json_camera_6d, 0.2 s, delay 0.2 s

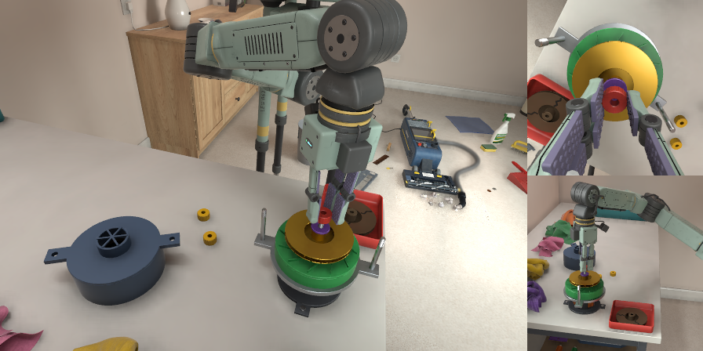R 91 50 473, -4 80 60, -95 15 -27, 23. Base. Camera 489, 4 -80 -59
{"arm": {"position": [0.091, 0.050, 0.473], "rotation": [0.311, 0.577, -0.755, -0.949, 0.154, -0.274], "gripper": 0.023}, "base": [0.000, 0.000, 0.000]}

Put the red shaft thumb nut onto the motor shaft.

{"arm": {"position": [0.091, 0.055, 0.477], "rotation": [0.311, 0.577, -0.755, -0.949, 0.153, -0.274], "gripper": 0.019}, "base": [0.000, 0.000, 0.000]}
